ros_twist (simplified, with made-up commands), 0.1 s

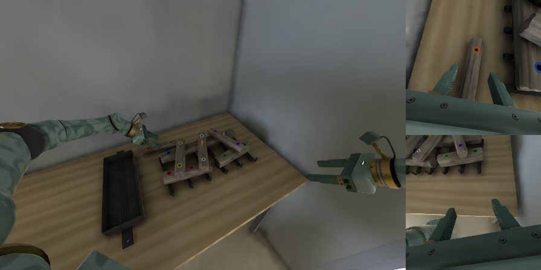R 522 -217 193, 34 61 -71, 87 -49 0, 66. L 576 429 59, 44 -49 -75, -74 -67 0, 57. Base. Head 20 41. Camera 147 28 579, 71 25 -66, 34 -94 0

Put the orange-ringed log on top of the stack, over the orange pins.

right_twist: {linear: {x: 0.000, y: 0.000, z: 0.000}, angular: {x: 0.00, y: 0.00, z: 0.00}}
right_gripper: {position: 0.066}
left_twist: {linear: {x: -0.003, y: -0.010, z: -0.094}, angular: {x: 0.00, y: 0.00, z: 0.00}}
left_gripper: {position: 0.057}
cmd_vel: {linear: {x: 0.000, y: 0.000}, angular: {z: 0.00}}
head: {pan: 0.00, tilt: 0.00}
